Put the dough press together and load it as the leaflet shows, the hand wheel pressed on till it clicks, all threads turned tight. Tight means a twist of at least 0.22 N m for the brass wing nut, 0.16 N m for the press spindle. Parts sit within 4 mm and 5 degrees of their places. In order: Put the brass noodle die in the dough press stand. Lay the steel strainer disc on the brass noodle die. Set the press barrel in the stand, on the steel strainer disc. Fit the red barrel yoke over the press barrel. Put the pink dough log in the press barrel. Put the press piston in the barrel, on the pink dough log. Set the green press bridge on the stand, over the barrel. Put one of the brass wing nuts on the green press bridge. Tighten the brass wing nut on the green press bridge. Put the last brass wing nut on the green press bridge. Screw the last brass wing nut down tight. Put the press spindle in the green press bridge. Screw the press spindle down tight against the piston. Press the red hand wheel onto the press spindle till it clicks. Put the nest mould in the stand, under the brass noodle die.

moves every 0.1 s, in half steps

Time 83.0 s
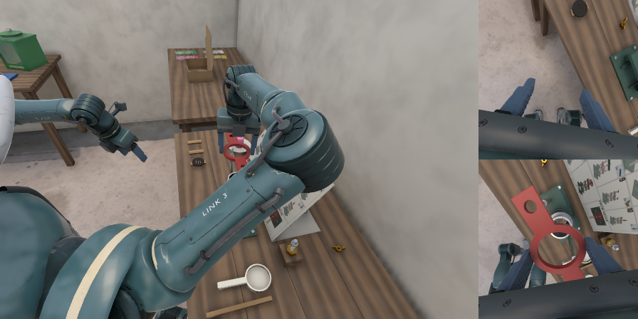C542 R504612379500600499600500499079e522547307 L420630394520594528591493459070e335588376

R502504501
hold
hold
R504510498501500498500
R505526496
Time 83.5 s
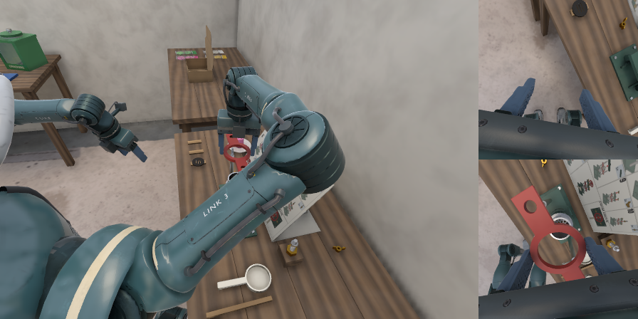C542 R504613379500600500600500499079e522548307 L420630394520594528591493459070e335588376

R505538496500502497500
R505544496500502497500
R503548500
R501550498
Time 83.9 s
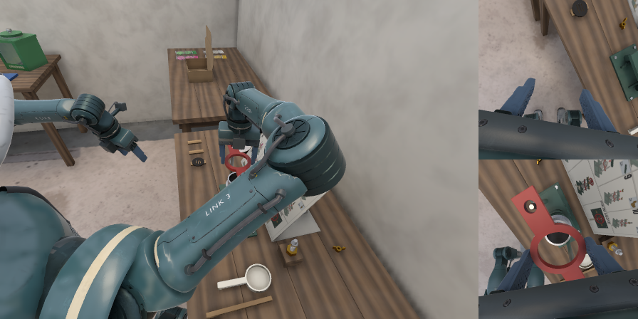C542 R505622379502600500600498498079e523550308 L420630394520594528591493459070e335588376

R500540500
R498530499
R500524500
R501526498
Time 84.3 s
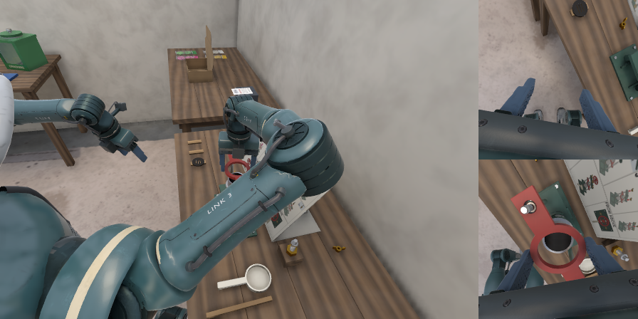C542 R505630378502600500600498498079e524552309 L420630394520594528591493459070e335588376

R502526501
R500526500
R500526500e504514508
R502528501
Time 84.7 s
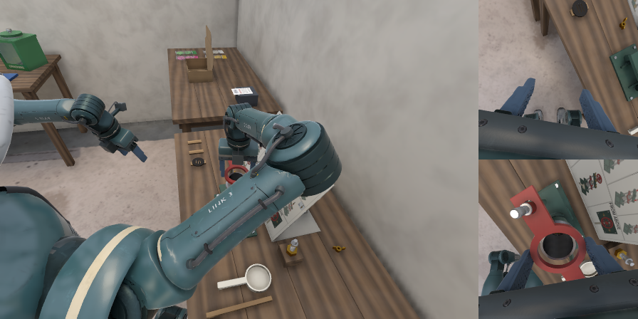C542 R505636378502600500600498498079e524554311 L420630394520594528591493459070e335588376

R502526501
R502524501
R502524501
R502524501
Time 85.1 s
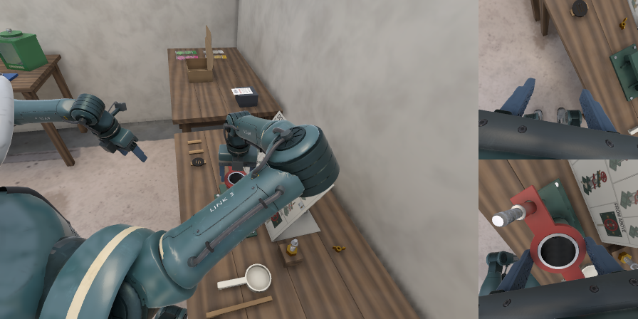C542 R505642378502600500600498499079e525556313 L420630394520594528591493459070e335588376

R502520501
R502514501
hold
hold
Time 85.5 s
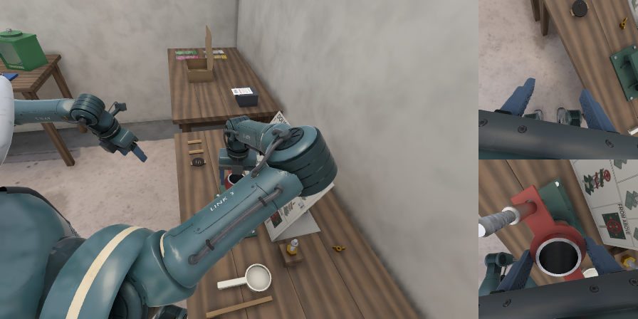C542 R505645378502600500600498499079e525557314 L420630394520594528591493459070e335588376

hold
R502502501501502498513
hold
hold
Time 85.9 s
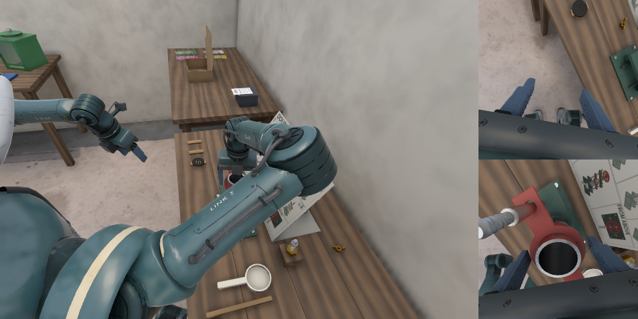C542 R505645379502600500600498498092e525557314 L420630394520594528591493459070e335588376

hold
R501490498 L498490499
R501478498 L497474500
R490458493503500500500 L478454496
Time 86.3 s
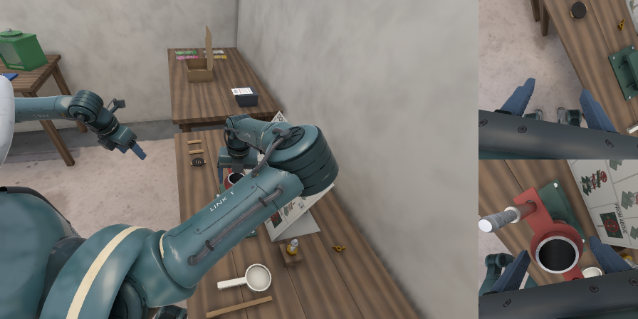C542 R505642378502600500600498498092e525556313 L419626394520594528591493459070e335587376

R475438484511500498500 L447442487500498503500
R460424473519498494500 L425436483502498504500
R455418466522498494500e504464435 L420438483504498505500
R454420465522500494500e503470437 L434452485502498504500
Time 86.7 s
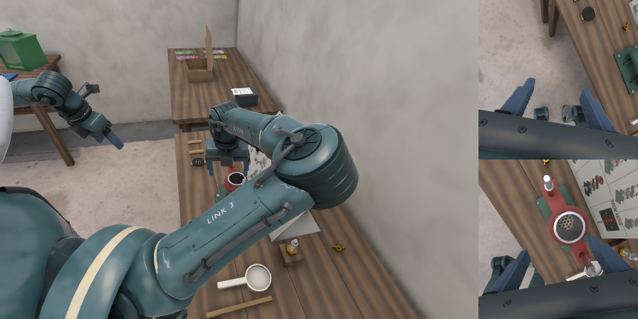C542 R497626373506599514600495498092e525549302 L404613390517594531592496460070e324582372

R452420467522500494500 L456470489
R460426467522500494500 L476484495
R474438468521500496500 L491494498499500502500
R493458472517500498500
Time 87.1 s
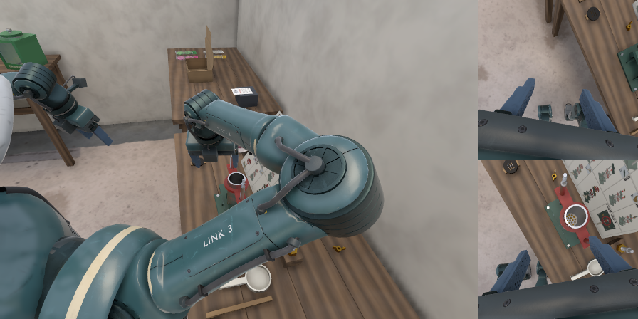C542 R490613367509596528600491497092e525544289 L400610389517594530592496460070e319580369

R510480480510500497500
R514496488504500498500 L500500500
hold
hold
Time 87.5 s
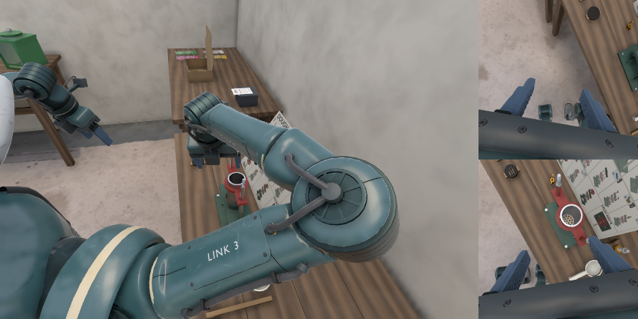C542 R492610364510594533599490497092e527546284 L400610389516594530592497460070e319580369

hold
hold
hold
L502500501
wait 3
B501501498
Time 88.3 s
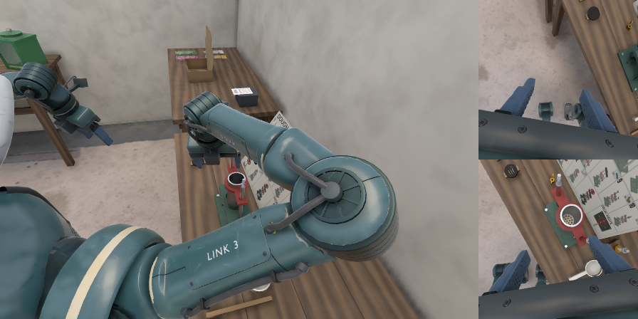C542 R492610364510594532599490497092e527546284 L400610389516594530592497460070e319580370

B503503492
B505505483
B508507473
B512510464
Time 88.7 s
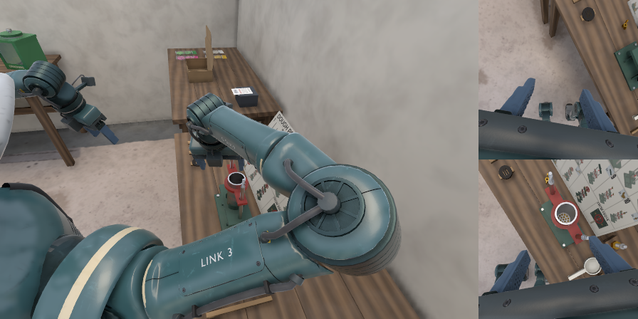C542 R495610362512594532599490491092e526546281 L405610392518594529589497455070e322580376

B515513455
B517515448
B519516441
B521518434
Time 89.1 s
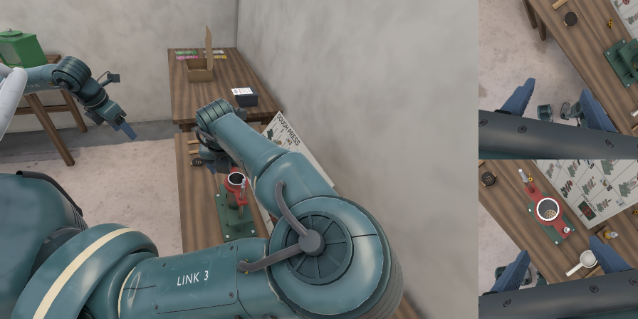C542 R502610355517594530596490475092e521546271 L418610400522594526581497442070e333580395

B523519428
B525520423
B527521421
B527522418
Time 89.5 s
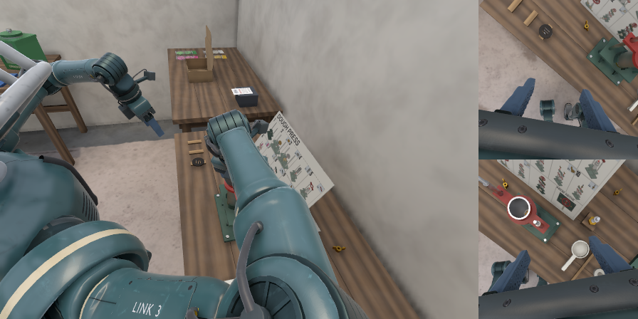C542 R511610346523594526590490457092e511546258 L437610406527594521568497427070e355580420

B527522417
B528522416
B528523416
B527522418
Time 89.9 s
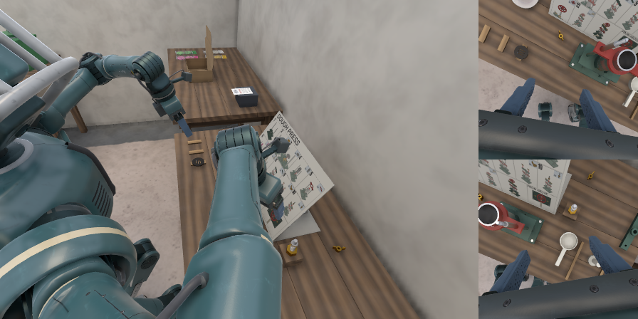C542 R518610330529594519575490434092e496546247 L464610408531594513546497411070e385580442

B526521420
L500500498 B525520423
B524519428
B522518434
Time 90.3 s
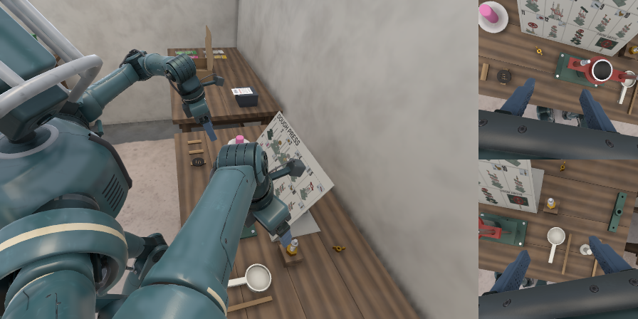C542 R521610316532594512558490419092e481546240 L485610404534594505525497403070e416580455

B520517440
B517515448
B514512456
B511510463
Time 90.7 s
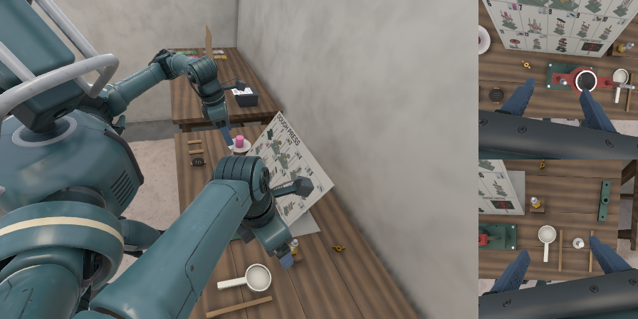C542 R522610307533594507546490412092e470546237 L499610400534594500511497401070e440580460

B508508472
B506505481
B503502491
hold
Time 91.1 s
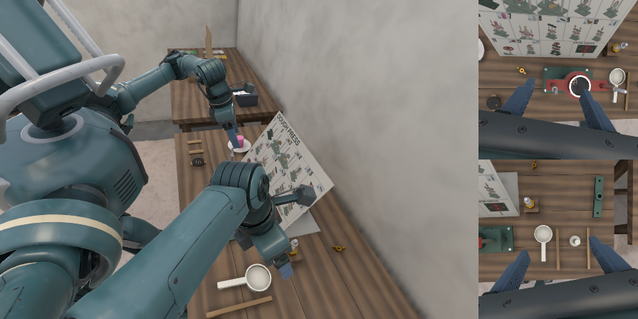C542 R522610304534594505542490410092e466546237 L503610397534594499506497400070e449580461

hold
hold
hold
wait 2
E504500
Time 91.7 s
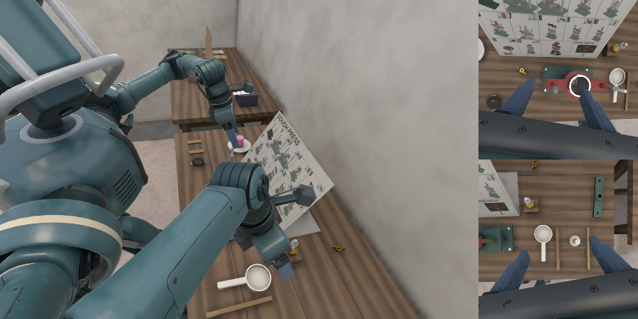C542 R521610304534594505542490410092e466546237 L503610397534594499506497400070e449580461

E523500
E554500
E588500
E612500
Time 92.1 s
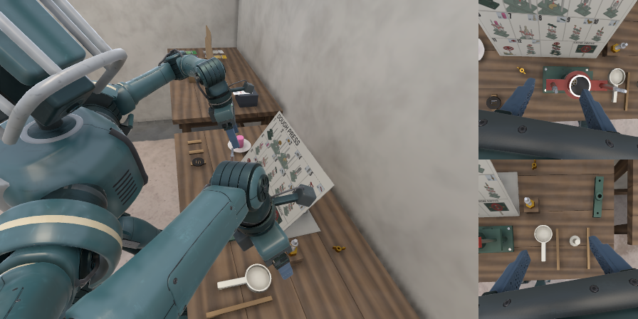C542 R521610304534594505542490410092e466546237 L503610397534594499506497400070e449580461

E619500
E606500
E577500
hold
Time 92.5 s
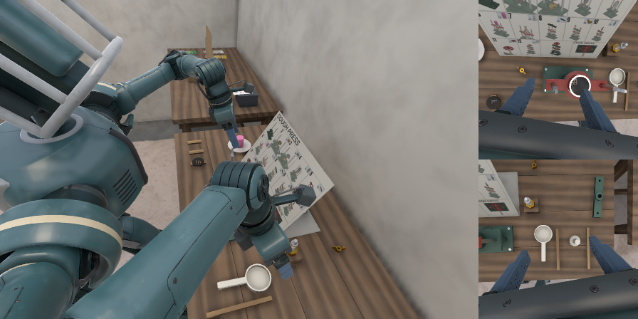C542 R521610304534594505542490410092e466546237 L503610397534594499506497400070e449580461

hold
hold
hold
hold
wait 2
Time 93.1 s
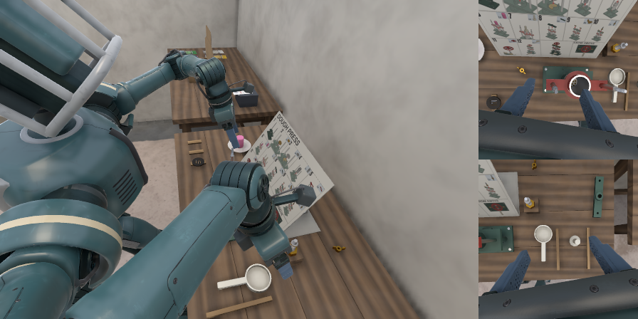C542 R521610304534594505542490410092e466546237 L503610397534594499506497400070e449580461

L502500517500498500492
L503500538500494500500
L504500567500488500500
L507502590501484502500
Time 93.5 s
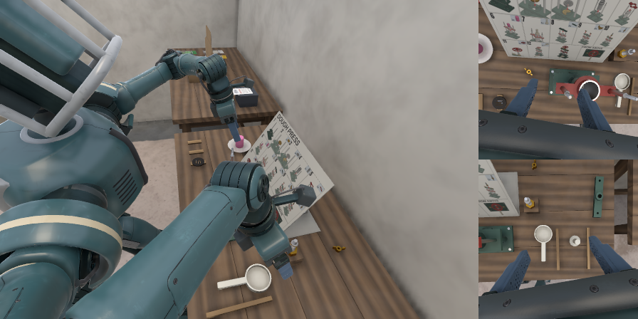C542 R521610304534594505542490410092e466546237 L503610407534594501512497401062e444581464

L509506605501482502500
L509512607502482500500
L509520607502482500500
L507528605501480502500
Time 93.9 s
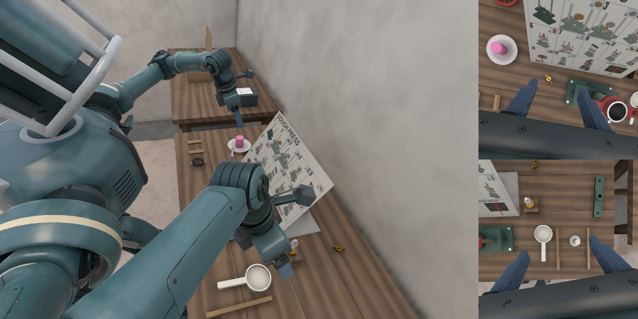C542 R521610304534594505542490410092e466546237 L505613430532594506525497403062e433585470

L506538600502480500500
L507546598502480500500
L506554592502482500500
L507560588502482499500e467516510
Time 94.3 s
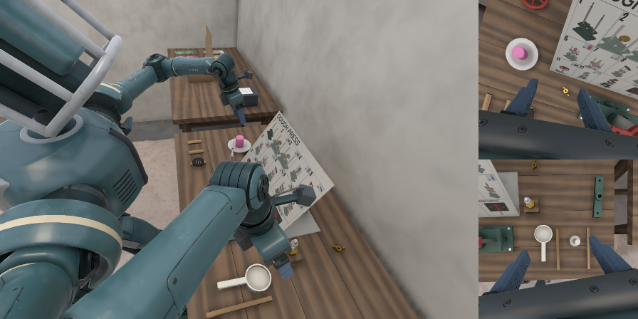C542 R521610304534594505542490410092e466546237 L506624450531595511538498407062e425590474

L506568584502480499500e469516509
L506572578502482499500e475518508
L505578573502482499500
L505578573502482499500
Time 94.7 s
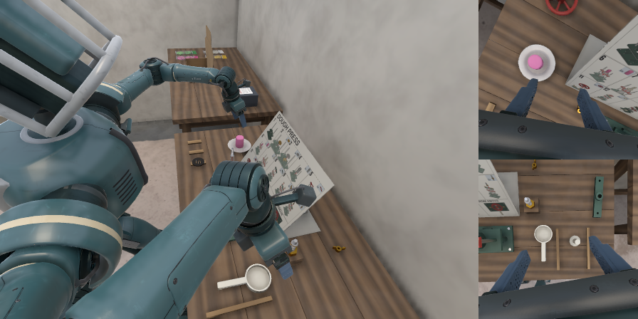C542 R521610304534594505542490410092e466546237 L507639466529594516550499414062e419593475

L503580571502482499500
L504578569502484499500
L504576561500486500500
L503570548500488500500
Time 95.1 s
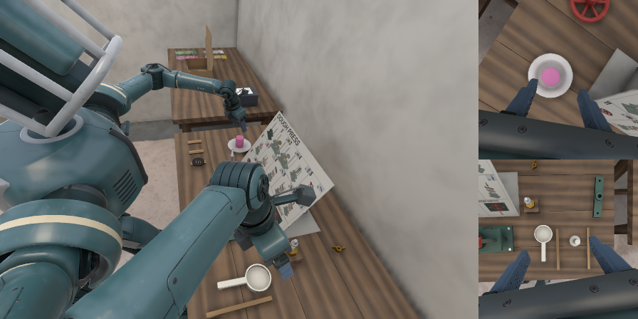C542 R521610304534594505542490410092e466546237 L508656480527594520560500420062e419598475

L502552527
L500532508
L500516498
L500506498
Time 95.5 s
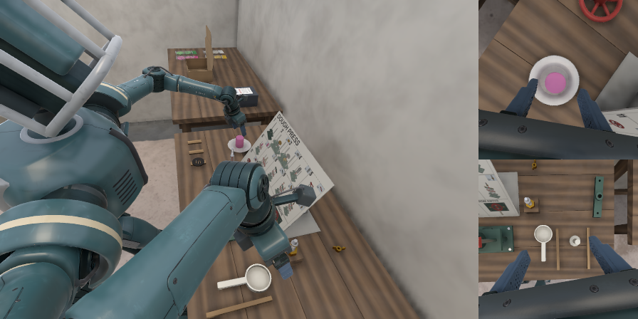C542 R521610304534594505542490410092e466546237 L508662482527594521561500421062e419601475

hold
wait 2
L501512502
L501526504
L501546506
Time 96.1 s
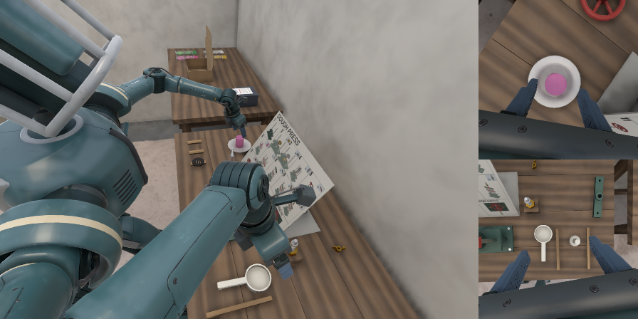C542 R521610304534594505542490410092e466546237 L509665483528594521561500421062e420602475

L502556507
L504554507
L505542505
L503530503
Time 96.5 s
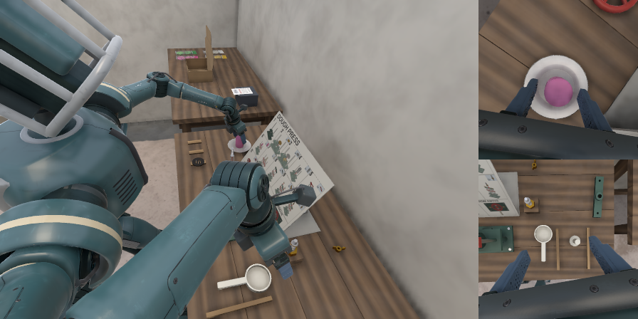C542 R521610304534594505542490410092e466546237 L509676484527594521561500421062e422605474

L502520500
L502510500
hold
hold
